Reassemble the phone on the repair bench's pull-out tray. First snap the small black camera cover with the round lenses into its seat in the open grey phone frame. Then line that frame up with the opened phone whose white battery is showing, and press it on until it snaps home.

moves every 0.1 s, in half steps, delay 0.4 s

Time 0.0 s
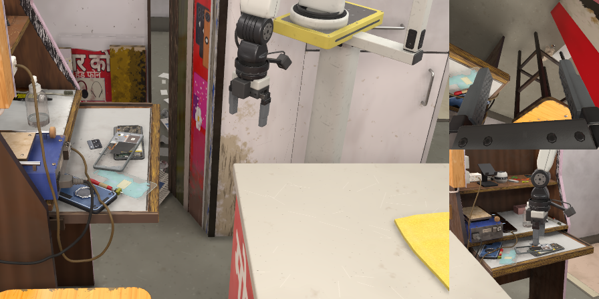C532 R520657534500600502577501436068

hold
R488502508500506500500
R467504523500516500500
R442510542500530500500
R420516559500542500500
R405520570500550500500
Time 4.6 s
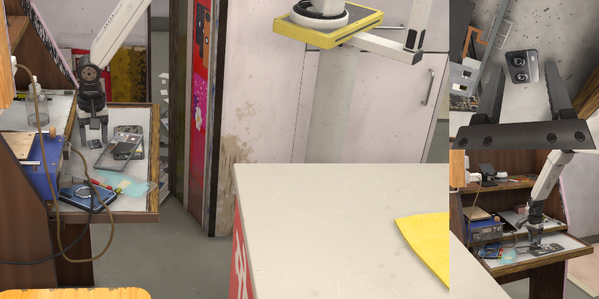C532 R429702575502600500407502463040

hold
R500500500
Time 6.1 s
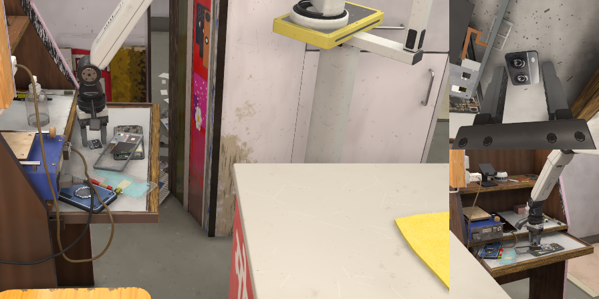C532 R429703575502600500407502463035

hold
R500494500
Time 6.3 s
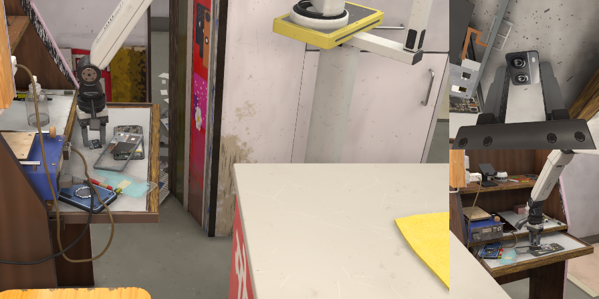C532 R429703575502600500407502463031

R500490500500496500500
R502484499500476500500
R504480501499452498500
R507476502497426497500
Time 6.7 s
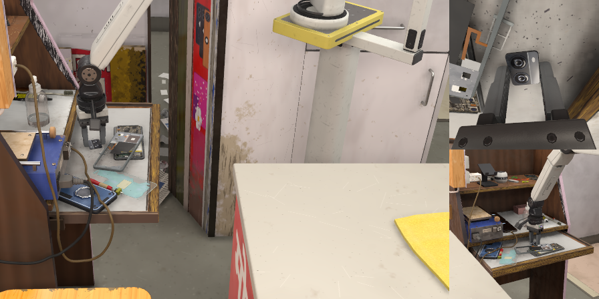C532 R429703575502600500407502463030

R510476505497412497500
R514478506497404497500
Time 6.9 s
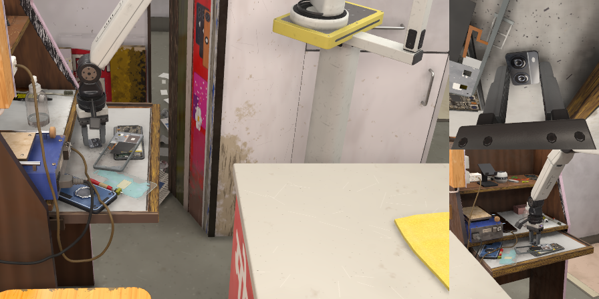C532 R429702575502600500408501462030

R516478505499402496500
R519482507499402496500
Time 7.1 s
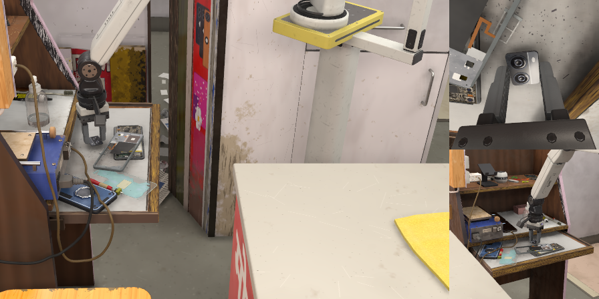C532 R430700575502600500415502447030

R521484506497402497500
R524490509497402497500
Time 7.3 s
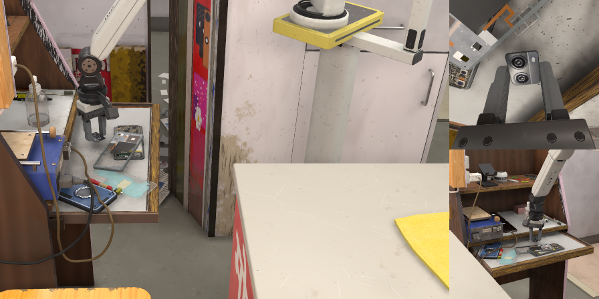C532 R431697575503600499435502424030

R524492509497400499500
R526498510497398499500
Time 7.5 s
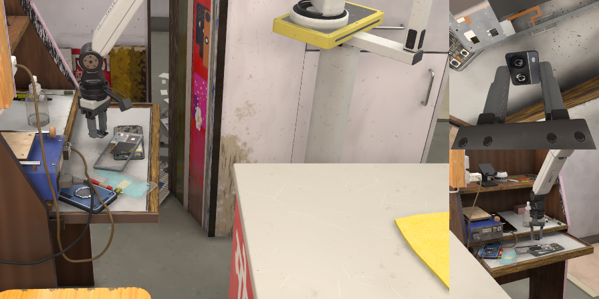C532 R433695576505600500465502406030

R526502510499398496500
R524508509499398496500
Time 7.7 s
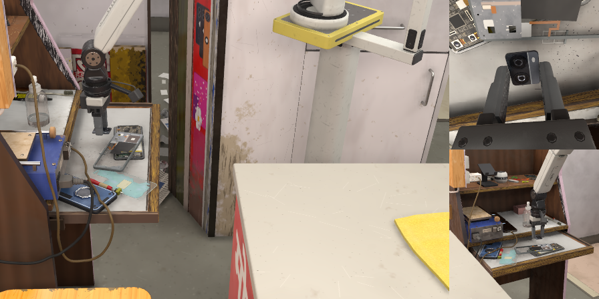C532 R435693577506600501500501400030

R521512506497400497500
R516516505497418497500
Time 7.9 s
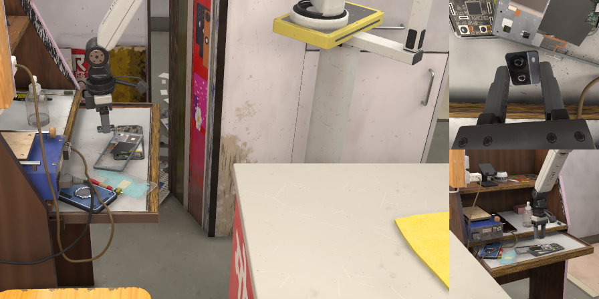C532 R438692578506600502534500406030

R512518505499442498500
R505514503500468500500
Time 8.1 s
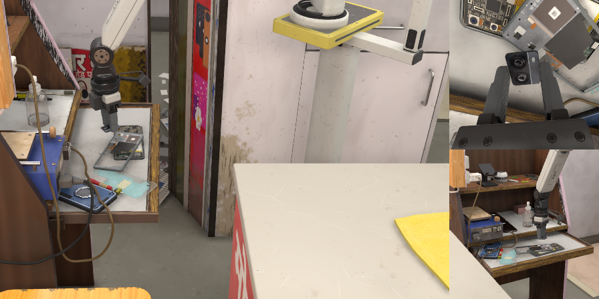C532 R440693579506600503566499425030

R503510501
R501506502
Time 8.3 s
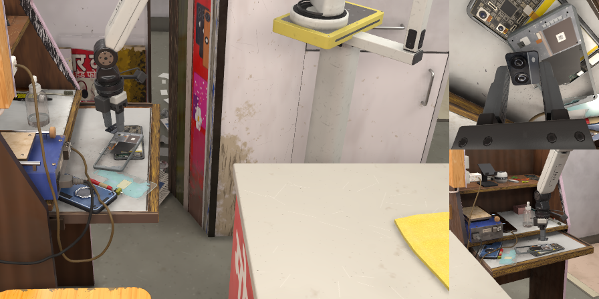C532 R443694580505600504588497453030

hold
hold
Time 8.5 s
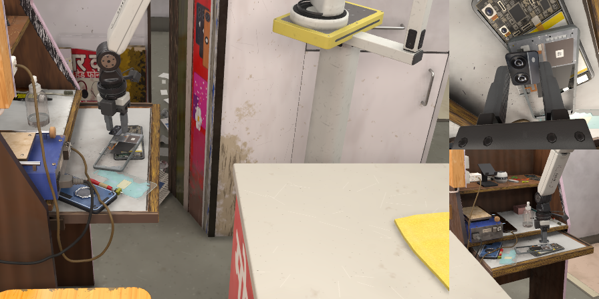C532 R444695581505600505596496474030

hold
R499502498
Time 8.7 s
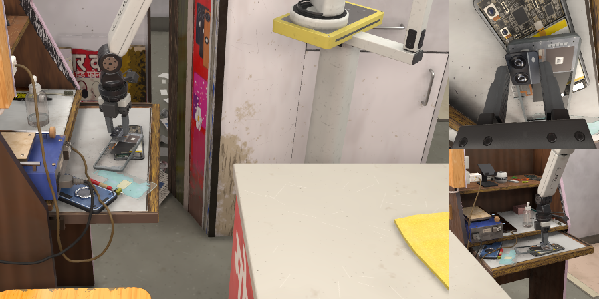C532 R444697581505600505598496479030

R499506496500498500500
R499510496
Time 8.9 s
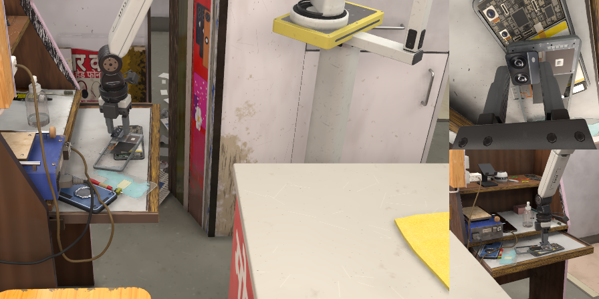C532 R444697581505600505598497479030

R499512498
R502510499
R502508499
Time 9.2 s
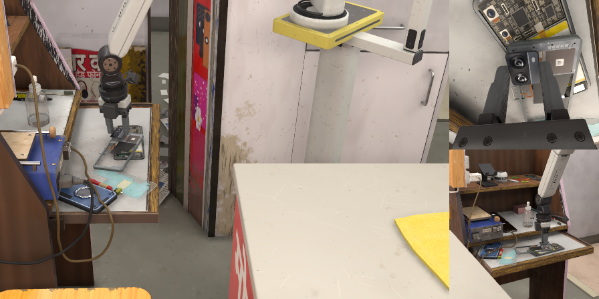C532 R444697581505600505598497479030

R500506500
hold
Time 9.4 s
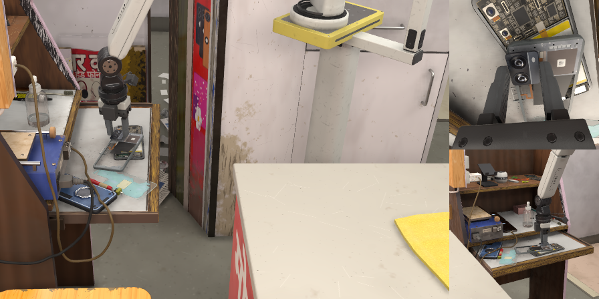C532 R444698580505600505598497480030

R500500500
hold
